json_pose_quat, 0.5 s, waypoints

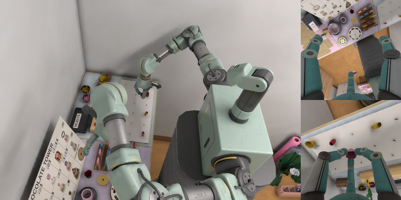R 335 -474 97, 0 0 -100, 78 62 0, 22, tips 0 -18 147, 16 10 146, -17 10 146. L 446 99 520, 0 0 -100, 0 -100 0, 142, tips 0 82 147, 71 -41 147, -71 -41 147. Base. Camera 381 515 1291, -6 -62 -78, -99 -4 11
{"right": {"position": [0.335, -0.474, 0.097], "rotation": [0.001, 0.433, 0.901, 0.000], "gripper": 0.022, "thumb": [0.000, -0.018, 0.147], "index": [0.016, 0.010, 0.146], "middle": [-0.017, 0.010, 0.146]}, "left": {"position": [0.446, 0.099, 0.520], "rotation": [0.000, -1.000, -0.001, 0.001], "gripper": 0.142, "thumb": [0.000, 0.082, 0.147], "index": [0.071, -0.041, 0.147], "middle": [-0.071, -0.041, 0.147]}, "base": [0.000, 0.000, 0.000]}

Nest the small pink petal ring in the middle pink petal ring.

{"right": {"position": [0.480, -0.403, 0.209], "rotation": [-0.002, 0.417, 0.909, 0.001], "gripper": 0.007, "thumb": [0.000, -0.014, 0.145], "index": [0.011, 0.007, 0.144], "middle": [-0.012, 0.007, 0.144]}, "left": {"position": [0.446, 0.099, 0.519]}}
